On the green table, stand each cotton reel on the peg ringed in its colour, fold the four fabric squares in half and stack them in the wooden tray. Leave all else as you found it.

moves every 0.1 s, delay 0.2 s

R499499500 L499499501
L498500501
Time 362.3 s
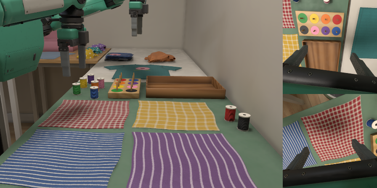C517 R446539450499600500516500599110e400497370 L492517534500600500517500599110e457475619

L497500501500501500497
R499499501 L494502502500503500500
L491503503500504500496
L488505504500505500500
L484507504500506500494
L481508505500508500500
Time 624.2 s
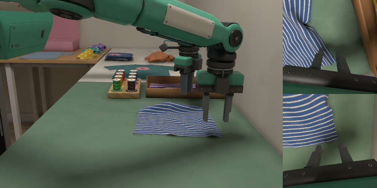C517 R547564412500600500600500494042e465482375 L536561469500600500563499578032e495491552

L487498504500515500500
L486498504500515500496
L486498503500515500500
L487499501500515500500
L487500499500515500500
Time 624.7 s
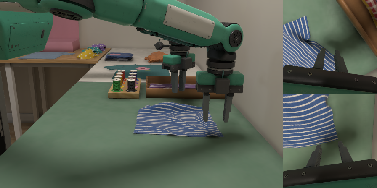C517 R547564412500600500600500494042e465482375 L528561471501600500583499556024e494490557

L487501498500516500497e500500500
L487501498501516500500e501497497
L488501498501515500500
L487501498500515500500
L487501498500515500497
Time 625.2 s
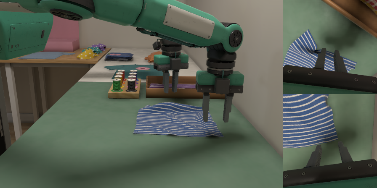C517 R547564412500600500600500494042e465483375 L522561471501600500596499529021e494490559

L487501498500515500500
L488501498500515500500
L487501498500515500500
L487501498500515500500
L488501498500515501500
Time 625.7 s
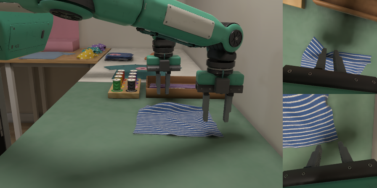C517 R547564412500600500600500494042e465483375 L515562470501600500600499499018e494490559

L488501498500515501496
L488500498500514500500e500499499
L489501498500512500500e500498499
L491504498500510500500
L492508499500508500500
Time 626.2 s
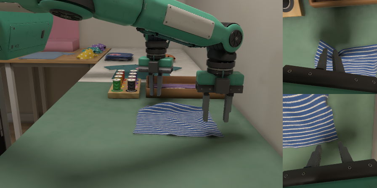C517 R547564412500600500600500494042e465482375 L509563468500600500596500471014e494490559

L494512499500505500500
L495515499500503500500
L496514500
L498511500
L499507500
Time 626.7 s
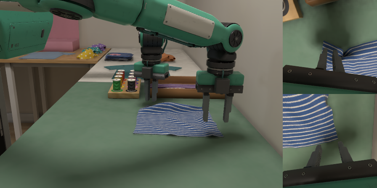C517 R547564412500600500600500494042e465482375 L505569468500600500591500458014e494493558

L499504500
L499502500
hold
hold
hold
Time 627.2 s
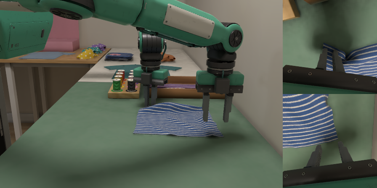C517 R547564412500600500600500494042e465482375 L505573467500600500591500458014e493495558

L499500500
L499503500
L499504501
L499502501
L499502501500500499497
L499501501500500500496
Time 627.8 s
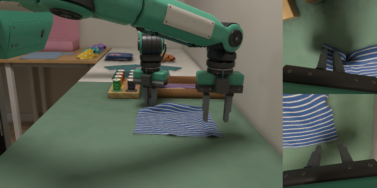C517 R547564412500600500600500494042e465482375 L505574467500600500591500458014e493496557

L500501501500500500500
L500501500500500500503
hold
hold
hold
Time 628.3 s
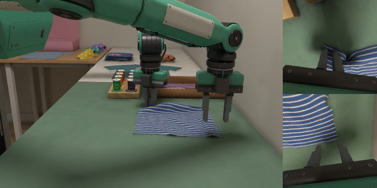C517 R547564412500600500600500494042e465482375 L504574467500600500591500458013e493496557

hold
L499501501
L498501501500498499500
L497501502500496500500
L495501504500493500500
L493501505500491500500
L492501506500491500500
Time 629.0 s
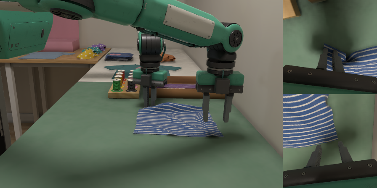C517 R547564412500600500600500494042e465482375 L504574468500600500593499462013e493496558

L492501506500490500500
L492501506501490501500
L491501506501490501500
L491501505500490500500
L492501505500490500500
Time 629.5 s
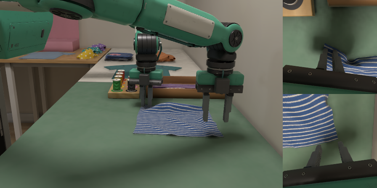C517 R547564412500600500600500494042e465482375 L501574470501600500598499480013e492497560

L493501505500491500500
L494501505500493500500
L495501504500495501500
L496501503501497501500
hold
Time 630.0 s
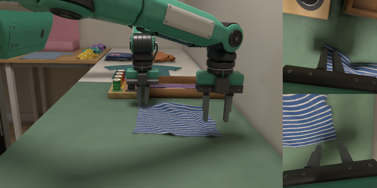C517 R547564412500600500600500494042e465482375 L498574472501600500600499495013e492498563

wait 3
L498499501
L497495501
L498488501
L501482500499500500500
L509479499499499501500
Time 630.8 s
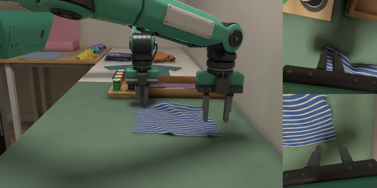C517 R547564412500600500600500494042e465482375 L497573473500600501600500497013e492498563

L517480499
L526485498500498500500
L531491497
L533494496500498500500
L533495496
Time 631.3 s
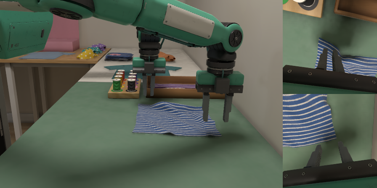C517 R547564412500600500600500494042e465482375 L505564472499600500600501499013e493494563

L533498496500498499500e503497486
L533500496500498499500
L534502496
L533503495500498499500
L533503495
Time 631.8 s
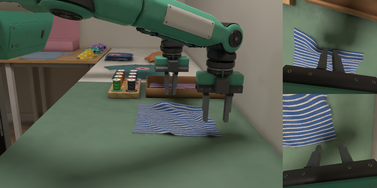C517 R547564412500600500600500494042e465483375 L524563469499600500600501503013e494492556

L532503495500498499500
L529508496
L524513496500499500500
L514516498e499508480
L505516499e498507489
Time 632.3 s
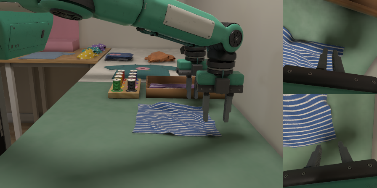C517 R547564412500600500600500494042e465482375 L543566466499600500600501506013e494495545

L501512500
L499507501
L499503501
hold
hold
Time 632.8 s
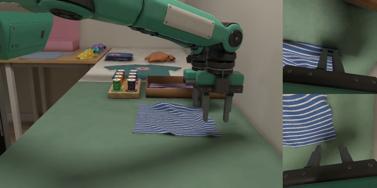C517 R547564412500600500600500494042e465482375 L547573465499600500600501506013e494498540

hold
L499500501
L499503501
L499504500
L499503500
hold
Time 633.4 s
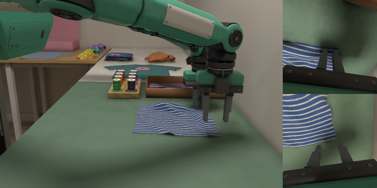C517 R547564412500600500600500494042e465482375 L547574465499600500600501506013e494499539

L499502500
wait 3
L499501501
L500501502
L501501503500501499500
L503500506500502499500
L504500508500502500500
L505501509500502500500
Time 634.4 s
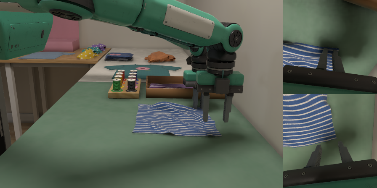C517 R547564412500600500600500494042e465483375 L547574465500600500600500505013e494499540

L505501509500502499500
L505501509500503499500
L505501509
L505501508500502500500
L504501507500502499500
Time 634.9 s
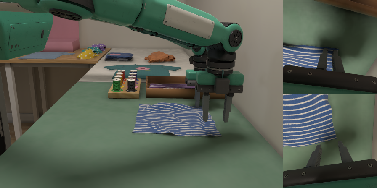C517 R547564412500600500600500494042e465483375 L550574469500600499600500501013e494499541

L502500506
L501500505501501500500
hold
hold
L500501502500500499500
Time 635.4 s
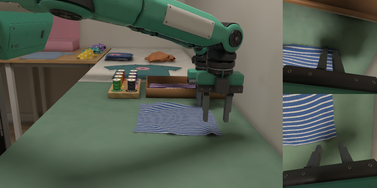C517 R547564412500600500600500494042e465483375 L552574471500600499600500498013e494499543

hold
hold
R497499501 L500498502
R495499502 L500495502
R491499502 L500490502
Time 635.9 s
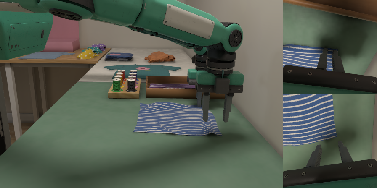C517 R547564412500600500600500494042e465483375 L552574471500600499600500497013e494499543

R487499503500500500504 L498485501500500500504
R484500504 L494482501501500500500
R481500505500500500505 L490481499501500500513
R480500504 L485484498
R480500505 L479490497500501500508
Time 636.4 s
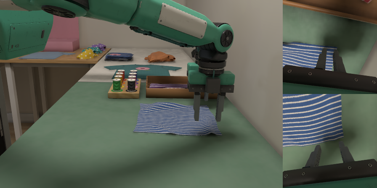C517 R541564414500600500600500494048e463481371 L551568472500600500600500498026e494496545

R481500505 L478494497e500497507
R481501506500500500504 L477496496500501500507e500496506
R481502505 L477497496
R481504505 L477498496500501500507
R484508504 L478499496
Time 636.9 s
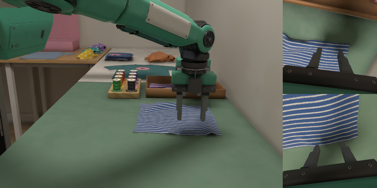C517 R530565417500600500600500494052e459480365 L539564470501600501600499496041e494493550

R488513503 L478501496500501501504
R491514502 L480501496
R494512501 L484500497
R497508501 L489500498
R498504501 L493500499
